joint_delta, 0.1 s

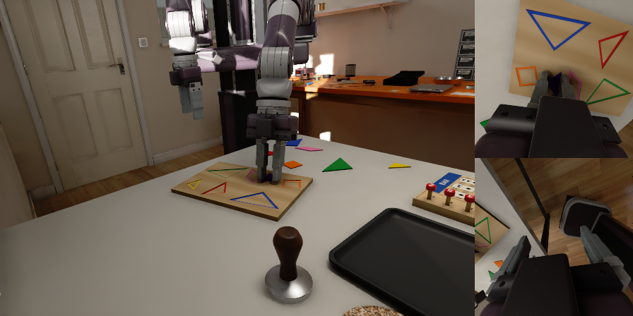R joints 2 11 52 98 1 19 65, 369 -200 119, 0 0 -100, -93 -37 0, 94. L joints -20 88 -2 39 5 41 -16, 637 -31 25, 21 -13 -97, -54 -84 0, 24. Torso joints 768. Camera 1194 -121 277, -93 4 -35, 7 99 -8

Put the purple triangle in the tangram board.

L500504498496499502501499
